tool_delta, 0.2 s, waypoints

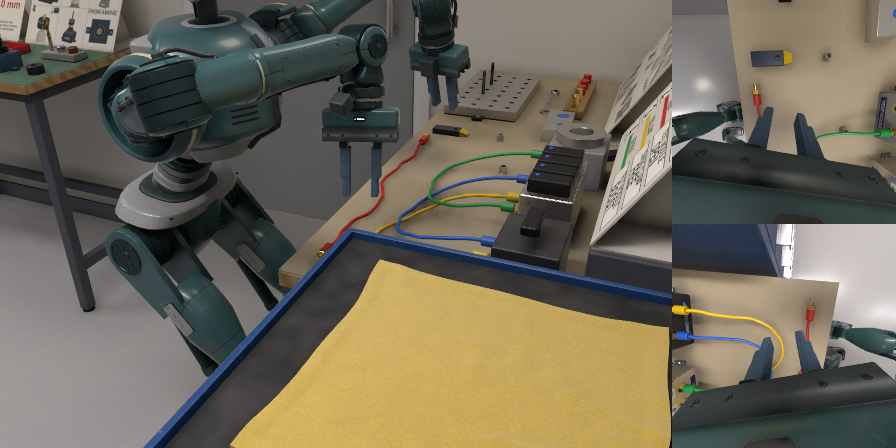R 22 438 904, -3 97 -24, -99 0 14, 32. L 206 438 1298, 18 97 19, 74 -1 -67, 31. Base. Camera 547, -2 48 88, 100 4 0

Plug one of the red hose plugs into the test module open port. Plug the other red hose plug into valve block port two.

R505528518494500516500 L497474516505500483500
